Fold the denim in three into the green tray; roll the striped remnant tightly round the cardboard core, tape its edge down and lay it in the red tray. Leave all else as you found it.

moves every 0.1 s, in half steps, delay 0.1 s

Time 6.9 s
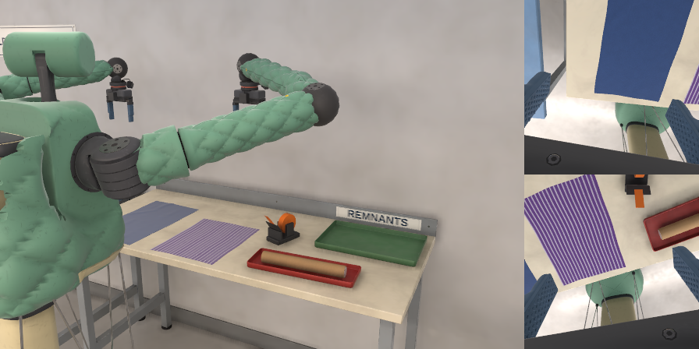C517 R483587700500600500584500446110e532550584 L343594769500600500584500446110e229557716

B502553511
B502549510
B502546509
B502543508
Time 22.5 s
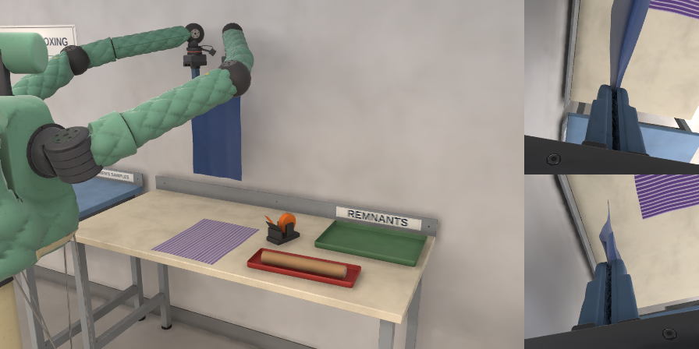C517 R471560767500600499451500413002e476538643 L428560790500600500451500413003e311528745

B500484500
B500479500
B500475500
B500471500
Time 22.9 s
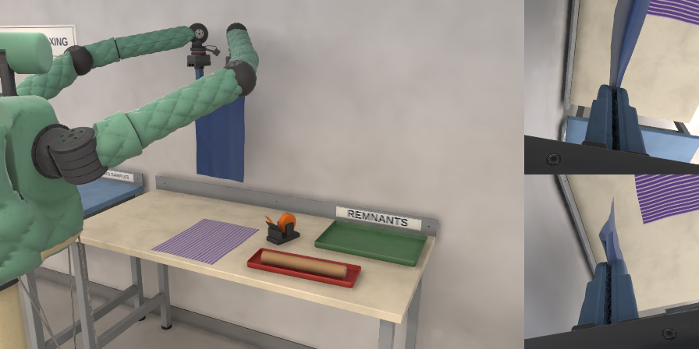C517 R478560763500600499451500413002e483538639 L435560787500600500451500413003e318528741

B500467500
B500464500
B500461499
B500458499
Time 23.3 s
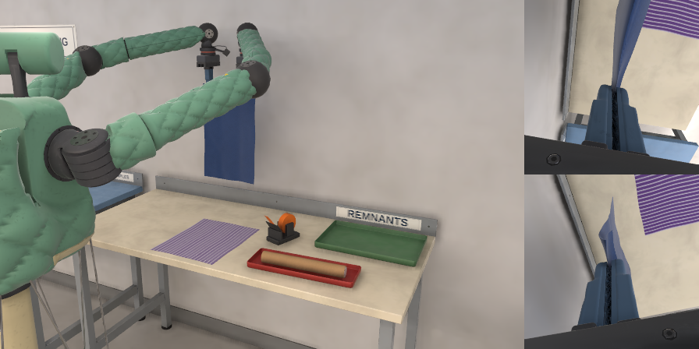C517 R488560758500600499452500413002e492538634 L445560781500600500451500413003e328528736

B500453500
B500451500
B501449499
B501447499
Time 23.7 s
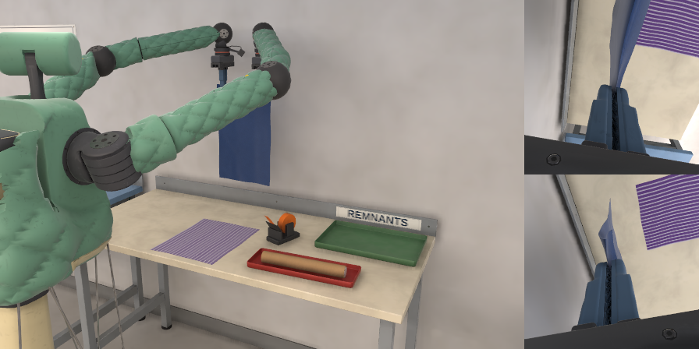C517 R507560747500600499451500413002e513538622 L464560771500600500451500413003e349528724

B500445499
B500443500
B500441500
B500440499
